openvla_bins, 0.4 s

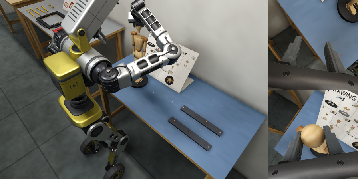R 27 -388 1123, 4 9 100, 100 0 -4, 40. L -221 -369 1410, 59 59 55, -7 72 -69, 45. Base. Camera 979, -1 -70 -72

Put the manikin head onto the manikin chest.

130 133 126 128 128 128 71 128 128 128 128 128 128 105 128 128 128
